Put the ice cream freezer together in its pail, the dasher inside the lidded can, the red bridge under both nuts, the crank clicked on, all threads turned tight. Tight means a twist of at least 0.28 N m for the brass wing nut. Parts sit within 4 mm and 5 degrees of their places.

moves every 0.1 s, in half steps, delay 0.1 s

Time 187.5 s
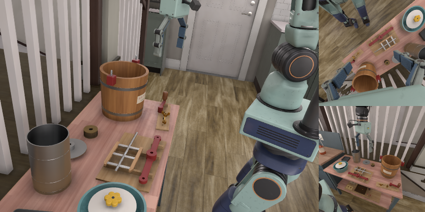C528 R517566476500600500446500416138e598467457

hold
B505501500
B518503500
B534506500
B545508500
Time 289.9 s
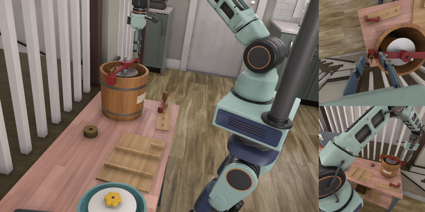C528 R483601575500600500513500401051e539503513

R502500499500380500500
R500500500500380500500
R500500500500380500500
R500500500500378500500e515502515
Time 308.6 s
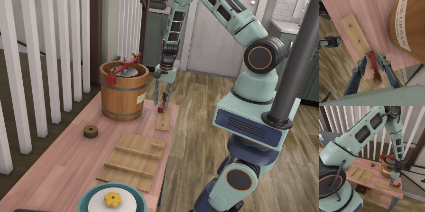C528 R521656550500600500404500526040e532509511

R500520500
hold
hold
R500502500500500500473
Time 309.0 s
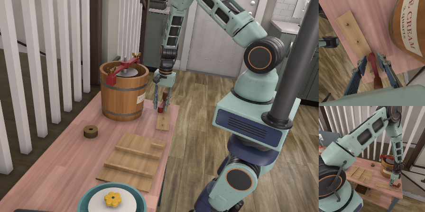C528 R521659549500600500404500526040e532510512

hold
hold
R500502500
hold
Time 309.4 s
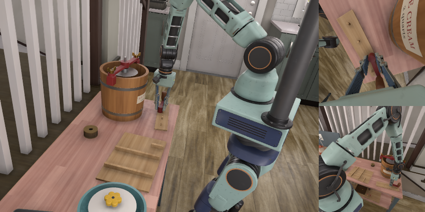C528 R521659550500600500404501526025e532510512

hold
hold
hold
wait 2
R500484500
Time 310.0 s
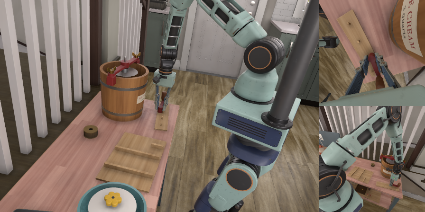C528 R521659549500600500404500526025e532510512

R500464500
R500430500
R500404500500502500500
R500384500500504500500
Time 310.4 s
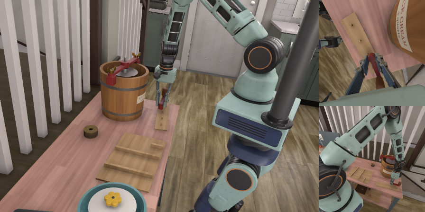C528 R521649550500600500404500527025e535501505

R499380498499504498500
R492380498499506498500
R481382499499506498500
R467386498499506498500
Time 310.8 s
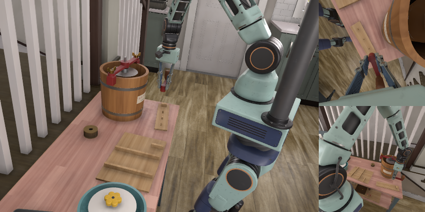C528 R520623549500600500405500530025e543487492

R451390497499506498500
R434400495499506498500
R419410494500506500500
R409424492500506500500
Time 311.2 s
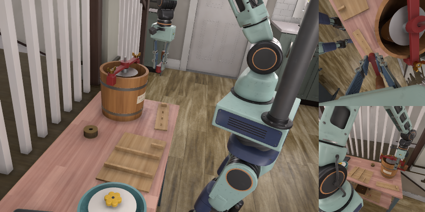C528 R508600548500600499406501535025e545482484

R400432493500504500500
R393440492500504500500
R393450492500504500500
R404476491500506500500
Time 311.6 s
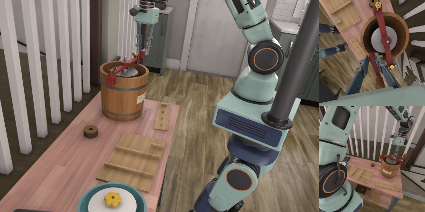C528 R486586547501600499408501538025e538488483

R417500495501506502500e453544505
R451518497
R481524499
R500516500
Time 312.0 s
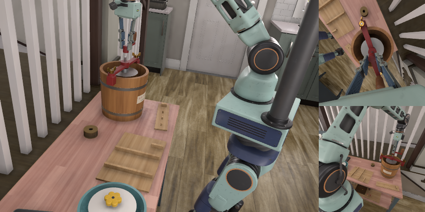C528 R472587545501600500409501541025e531495484

hold
hold
hold
hold
R501508502
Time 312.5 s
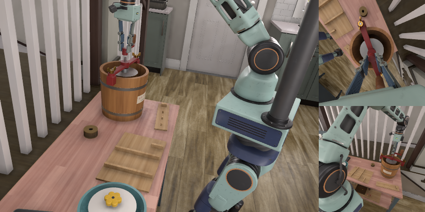C528 R472588545500600500409500541025e531494484

R504516503
R504522503
R501524502502500499500
R500528500
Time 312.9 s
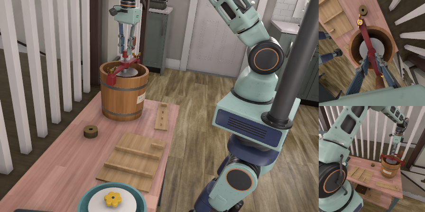C528 R473592546501600500409501541025e530495485

R499530498
R500528500
R500524500
R500526500
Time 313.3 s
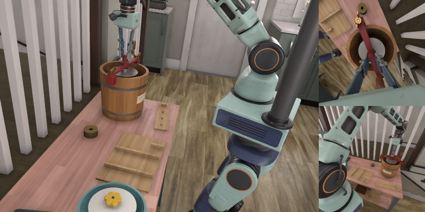C528 R473595546500600501409500541025e529497485

R499524498
R500516500
R500506500
R500498500
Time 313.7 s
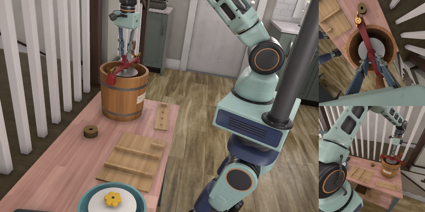C528 R473595546500600501409500541025e529496485

R500492500
hold
R502492499
hold
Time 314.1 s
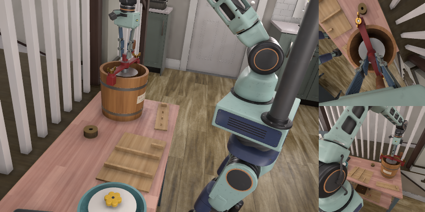C528 R473595546501600500409501541025e529496485

hold
R500502500
R500508500500500500519
hold
hold
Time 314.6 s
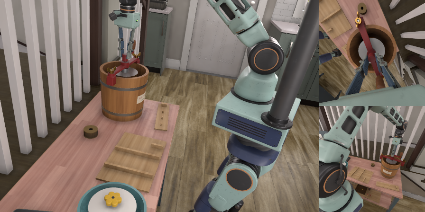C528 R473596546500600501409500541028e529496485

hold
hold
hold
R500498500
R500486500
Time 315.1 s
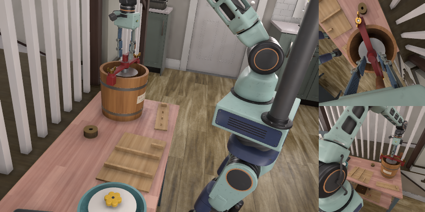C528 R473596546501600500409501541044e529496485

R500470500
R500440500
R504416498
R518406488
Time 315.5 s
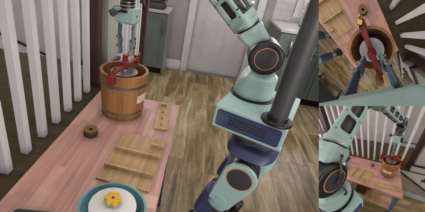C528 R473586546501600500409500541044e532493484

R535410476
R548428467
R550454466
R539474475
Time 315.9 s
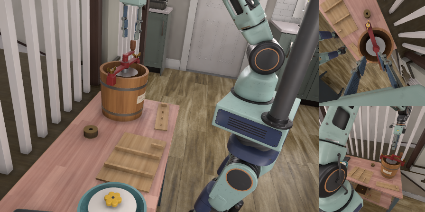C528 R481569540500600501409500541044e543482478

R524484485
R510494493
hold
hold
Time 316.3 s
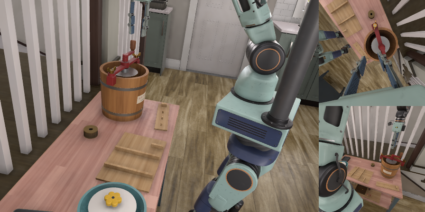C528 R485566537500600501409500541044e547480476

hold
R500500500
hold
hold
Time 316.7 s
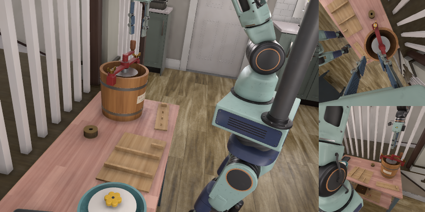C528 R485566537501600500409501541044e546480476

hold
hold
hold
hold
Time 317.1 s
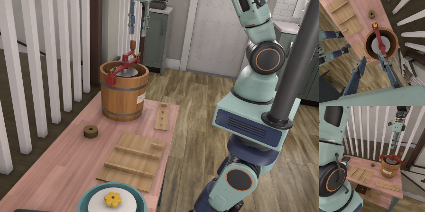C528 R485566537501600500409501541044e546480476

hold
hold
hold
hold
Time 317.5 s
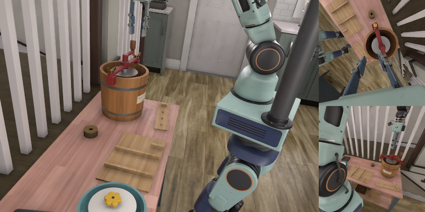C528 R485566537501600500409501541044e546480476

done
